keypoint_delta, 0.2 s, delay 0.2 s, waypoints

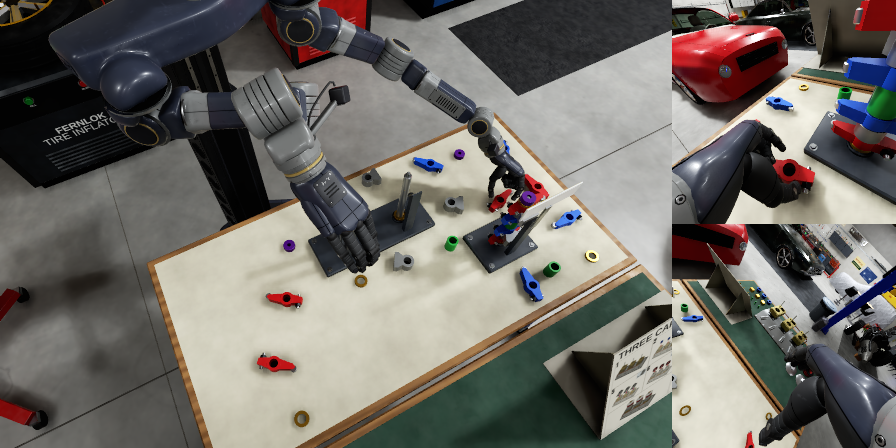R 1 577 314, 0 100 0, 73 0 -68, 96, tips 15 -12 123, 21 106 124, 4 106 125, -13 107 122, -28 104 102. L 477 1051 693, -8 88 -46, -99 0 16, 32, tips 15 -15 124, 15 -79 125, 6 -43 75, -10 -40 66, -22 -39 60. Base. Camera 1094, -2 87 50, 100 2 0

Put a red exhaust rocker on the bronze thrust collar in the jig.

R500500500 L500510499508501499494501501t500495500i500505500m500500500r500500499l500500500 B499500500
